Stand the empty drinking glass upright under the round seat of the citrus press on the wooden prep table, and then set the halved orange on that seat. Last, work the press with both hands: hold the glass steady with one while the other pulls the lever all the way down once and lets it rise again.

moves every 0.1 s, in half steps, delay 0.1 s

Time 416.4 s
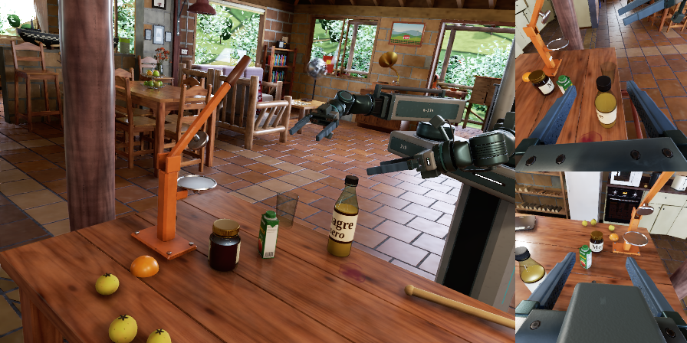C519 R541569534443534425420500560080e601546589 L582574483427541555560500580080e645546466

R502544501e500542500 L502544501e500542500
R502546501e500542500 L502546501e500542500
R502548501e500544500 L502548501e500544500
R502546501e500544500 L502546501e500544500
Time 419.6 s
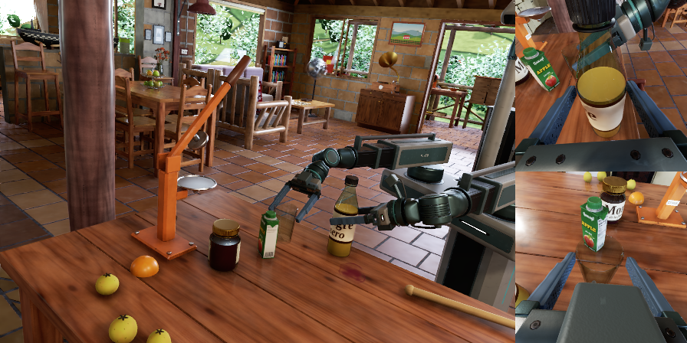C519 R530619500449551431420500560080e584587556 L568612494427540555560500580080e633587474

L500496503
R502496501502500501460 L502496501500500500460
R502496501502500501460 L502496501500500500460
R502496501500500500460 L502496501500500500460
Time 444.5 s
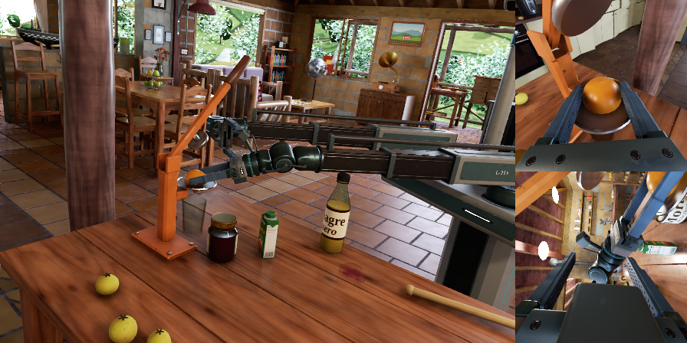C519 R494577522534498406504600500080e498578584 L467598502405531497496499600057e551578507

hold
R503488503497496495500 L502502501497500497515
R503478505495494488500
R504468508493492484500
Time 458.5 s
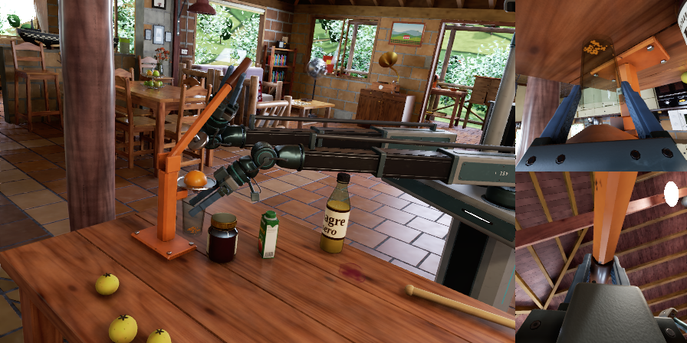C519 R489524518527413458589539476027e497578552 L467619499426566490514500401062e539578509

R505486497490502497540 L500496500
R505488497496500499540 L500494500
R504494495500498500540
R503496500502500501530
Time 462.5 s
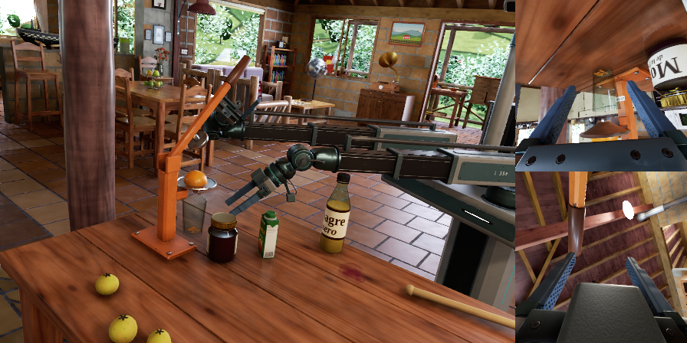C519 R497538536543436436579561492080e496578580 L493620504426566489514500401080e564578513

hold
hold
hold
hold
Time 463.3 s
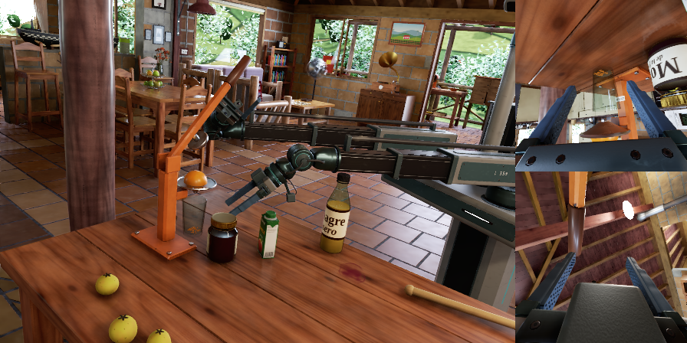C519 R497538536543436436579561492080e496578580 L493620504426566489514500401080e564578513

done
